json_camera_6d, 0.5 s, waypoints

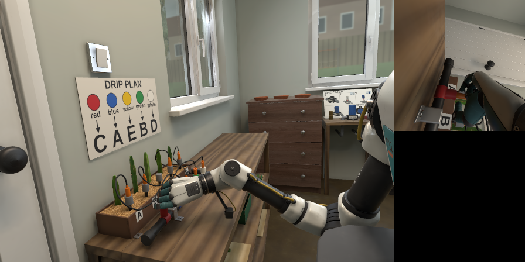R -110 224 712, -79 38 47, -52 -3 -85, 14, tips 15 26 106, 17 68 107, 7 43 71, -10 40 61, -22 40 55. Base. Camera 409, -8 -98 -18
{"arm": {"position": [-0.110, 0.224, 0.712], "rotation": [0.309, 0.924, -0.225, -0.522, -0.033, -0.852], "gripper": 0.014, "thumb": [0.015, 0.026, 0.106], "index": [0.017, 0.068, 0.107], "middle": [0.007, 0.043, 0.071], "ring": [-0.010, 0.040, 0.061], "little": [-0.022, 0.040, 0.055]}, "base": [0.000, 0.000, 0.000]}

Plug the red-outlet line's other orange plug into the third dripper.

{"arm": {"position": [-0.068, 0.203, 0.696], "rotation": [0.296, 0.914, -0.277, -0.553, -0.072, -0.830], "gripper": 0.014, "thumb": [0.016, 0.027, 0.106], "index": [0.017, 0.068, 0.108], "middle": [0.006, 0.044, 0.074], "ring": [-0.010, 0.040, 0.066], "little": [-0.022, 0.039, 0.059]}, "base": [0.000, 0.000, 0.000]}
